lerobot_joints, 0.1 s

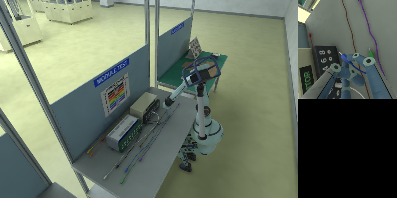R joints -38 -1 131 -56 57 -51, 340 76 99, 36 -47 -80, -49 64 -59, 18, tips 0 28 100, 12 0 144, -10 -1 144. Torso joints 130. Base. Camera -255 1433 1350, 41 -68 -61, -86 -50 -1
{"j1.pos": -37.5, "j2.pos": -1.0, "j3.pos": 131.1, "j4.pos": -55.9, "j5.pos": 56.5, "j6.pos": -51.5, "grip.pos": 12, "thumb_x.pos": 0.0, "thumb_y.pos": 28.2, "thumb_z.pos": 100.3, "index_x.pos": 11.9, "index_y.pos": 0.4, "index_z.pos": 144.4, "middle_x.pos": -10.2, "middle_y.pos": -0.6, "middle_z.pos": 143.8, "t1.pos": 129.7, "forward.pos": 0.0, "left.pos": 0.0, "turn_left.pos": 0.0}

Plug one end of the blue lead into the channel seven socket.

{"j1.pos": -39.5, "j2.pos": -2.2, "j3.pos": 132.1, "j4.pos": -58.4, "j5.pos": 53.3, "j6.pos": -56.0, "grip.pos": 2, "thumb_x.pos": 0.0, "thumb_y.pos": 28.1, "thumb_z.pos": 100.3, "index_x.pos": -7.1, "index_y.pos": -3.2, "index_z.pos": 134.2, "middle_x.pos": 8.4, "middle_y.pos": -3.1, "middle_z.pos": 133.5, "t1.pos": 129.6, "forward.pos": 0.0, "left.pos": 0.0, "turn_left.pos": 0.0}
